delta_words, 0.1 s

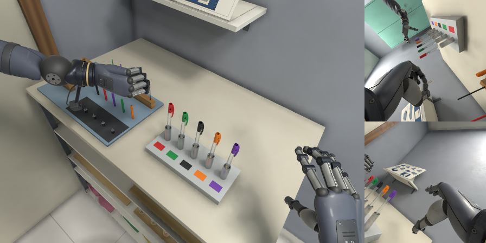R 257 373 216, -6 42 90, -3 -91 42, 96, tips 15 -12 123, 21 106 124, 4 106 125, -13 107 122, -28 104 102. L -70 374 507, 71 20 68, -69 2 72, 0, tips 17 -37 107, 19 -51 108, 7 -44 70, -10 -41 62, -22 -40 56. Base. Camera 553, 6 72 69, 100 -8 0

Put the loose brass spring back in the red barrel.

R right 0t500500500i500500500r500500500l500500500 L right 36 up 8 near 38 tipaway 1 cw 6 tipright 1t500498499i500502499m500500500r500500500l500500500 B500500500
